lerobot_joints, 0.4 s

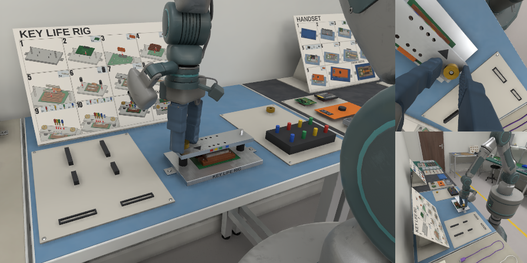R joints -18 33 116 8 34 -40, 476 163 65, -6 6 -100, -77 63 9, 36. Torso joints 172. Base. Camera -105 198 396, 88 -11 -45, -12 -99 2
{"j1.pos": -17.8, "j2.pos": 32.9, "j3.pos": 115.9, "j4.pos": 8.1, "j5.pos": 33.7, "j6.pos": -39.8, "grip.pos": 40, "t1.pos": 172.3, "forward.pos": 0.0, "left.pos": 0.0, "turn_left.pos": 0.0}

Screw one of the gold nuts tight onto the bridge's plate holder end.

{"j1.pos": -18.4, "j2.pos": 33.1, "j3.pos": 115.4, "j4.pos": 0.5, "j5.pos": 36.1, "j6.pos": -85.8, "grip.pos": 40, "t1.pos": 172.3, "forward.pos": 0.0, "left.pos": -0.1, "turn_left.pos": 0.0}
